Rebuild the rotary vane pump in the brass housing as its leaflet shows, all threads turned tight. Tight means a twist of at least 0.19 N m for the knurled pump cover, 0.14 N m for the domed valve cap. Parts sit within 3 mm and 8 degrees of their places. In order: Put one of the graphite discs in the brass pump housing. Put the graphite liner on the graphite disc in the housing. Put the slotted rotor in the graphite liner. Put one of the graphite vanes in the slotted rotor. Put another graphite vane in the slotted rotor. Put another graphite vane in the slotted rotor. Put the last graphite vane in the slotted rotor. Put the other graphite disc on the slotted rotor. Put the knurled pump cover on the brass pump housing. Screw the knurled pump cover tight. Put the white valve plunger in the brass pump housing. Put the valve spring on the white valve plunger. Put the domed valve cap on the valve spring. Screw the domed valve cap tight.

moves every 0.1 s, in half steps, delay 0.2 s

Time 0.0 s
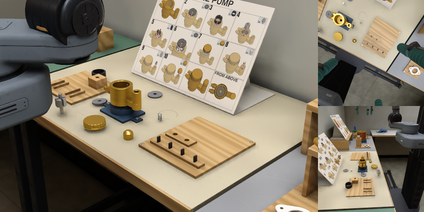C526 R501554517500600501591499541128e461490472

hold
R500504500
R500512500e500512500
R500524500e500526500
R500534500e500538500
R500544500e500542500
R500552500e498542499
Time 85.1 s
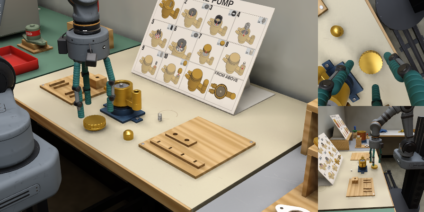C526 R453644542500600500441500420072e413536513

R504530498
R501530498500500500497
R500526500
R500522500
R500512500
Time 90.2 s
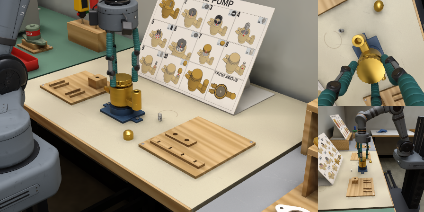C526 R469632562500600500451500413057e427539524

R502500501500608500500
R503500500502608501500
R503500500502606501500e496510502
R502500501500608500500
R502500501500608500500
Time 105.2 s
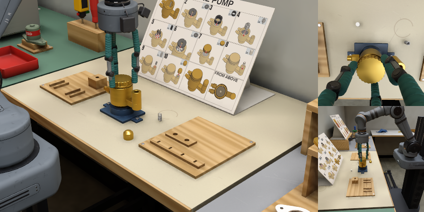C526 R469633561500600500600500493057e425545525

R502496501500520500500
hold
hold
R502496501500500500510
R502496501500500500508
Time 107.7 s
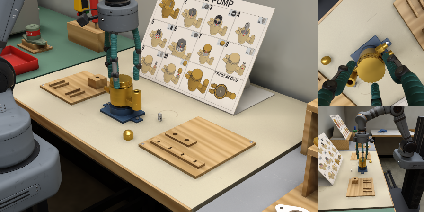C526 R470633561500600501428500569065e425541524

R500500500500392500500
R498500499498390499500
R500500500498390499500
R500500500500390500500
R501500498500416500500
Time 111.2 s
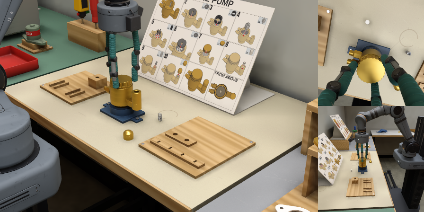C526 R469633561500600500598500520057e425544525

R502498501500544500500
R502498501500542500500
R502496501500542500500
R502496501500542500500
R502496501500526500500
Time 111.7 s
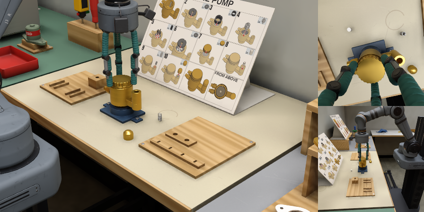C526 R469633561500600500593500463057e425545525

R500498500501512498490
hold
hold
R502498501500502500500
R502498501500502500504
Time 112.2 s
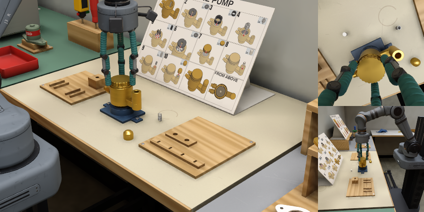C526 R469633561500600500586500449057e424545525

hold
hold
R502498501500502500510
hold
hold
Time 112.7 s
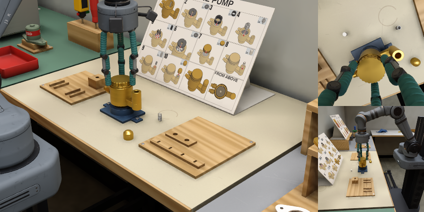C526 R469633562500600500586500449058e424545525

hold
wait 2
R498486499
R500474503500498500490
R510470520500482500500
R518476539500466500480
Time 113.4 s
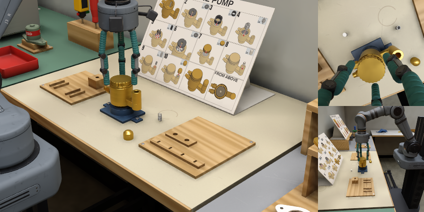C526 R469632562500600500586500449067e424545525

R523486552500458500500
R524496555500454500482
R524506555502454501500
R525514554502454501482
R524528548500454500500
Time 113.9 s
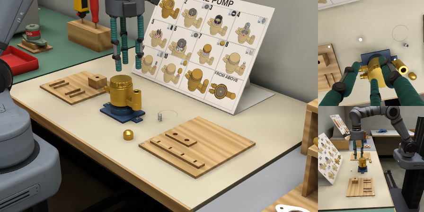C526 R473626570500600500596499472045e430547532

R518540539501456498500
R511552526503456500500
R505556514503456500500
R502550507503462500500
R502538501503472500500
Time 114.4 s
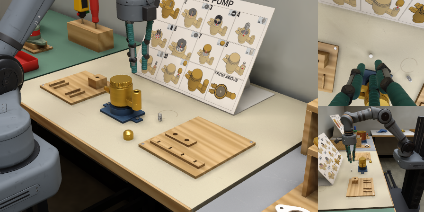C526 R479635583500600499598500519025e439553541

R501520498501484498500
R498506499
hold
hold
R500512500e498514503
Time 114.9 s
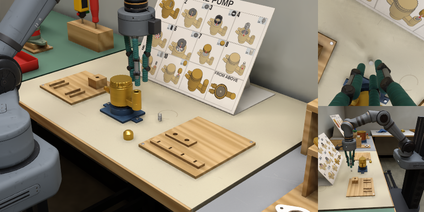C526 R479644584500600500591500541025e439556542

R500526500502502501497e500516503
R500534500
R501536498500500500495
R500530500
R500522500
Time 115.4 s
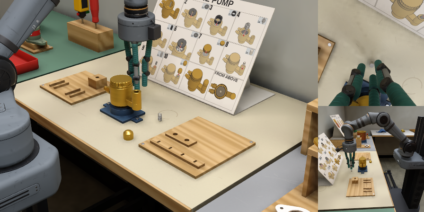C526 R479648584500600501592500540022e439558543

R501512498
hold
R500500500
R499500502500500500488
hold
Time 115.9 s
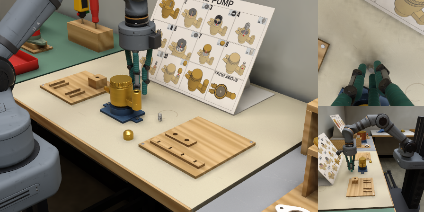C526 R479653584500600500592500540020e440560543

hold
hold
hold
hold
hold
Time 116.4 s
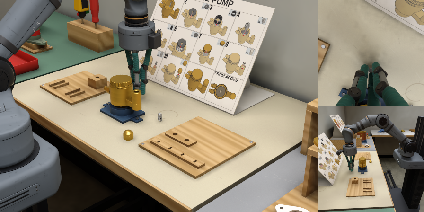C526 R479653584500600500592500540010e440560543

hold
R501484498
R501466498500498500500
R500440500500486500500
R498422499500474500500
R499408492500468500500
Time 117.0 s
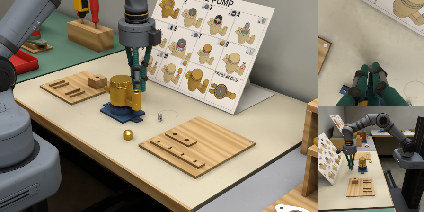C526 R479651584500600500592500540010e440558543

R500408480500466500500
R501420458499464502500
R500436437499466502500
R499462432499472502500
R499482434499476502500
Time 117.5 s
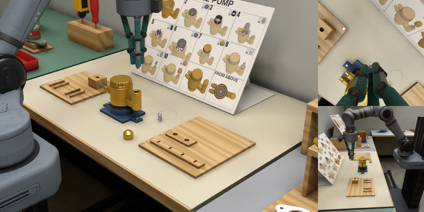C526 R480627579501600501576499565010e437548536

R502496441497478500500
R502502444497480500500
R499506434497476500500
R501510426499474502500
R500514443499480502500
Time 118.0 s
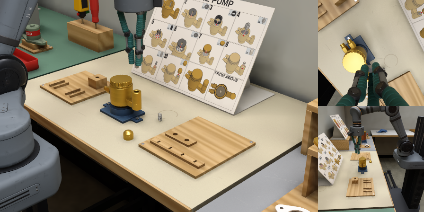C526 R480621562500600501559499581010e433541525

R501518468497486500500
R500512487
R500504497
R501500498500500500500
hold
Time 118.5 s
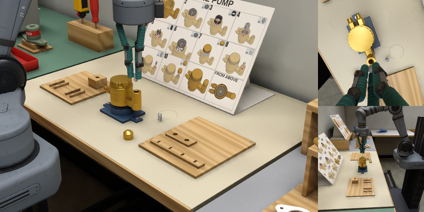C526 R480625550500600500545500589010e430539520

hold
R499510502
R500522503
R500528503
R500528500
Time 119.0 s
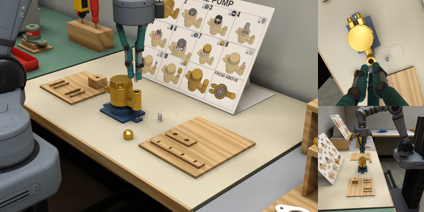C526 R480626550500600500545500589010e430539520

R500524500
R500520500
R499518502
R500514500e496512502
R500508500e497506500
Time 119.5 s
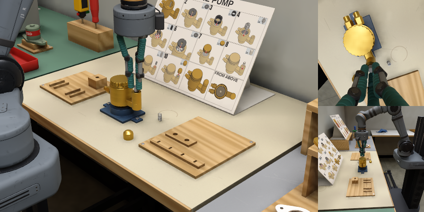C526 R480633550500600500545500589010e432540521

Re500500500
hold
hold
R500500500500498500512
hold
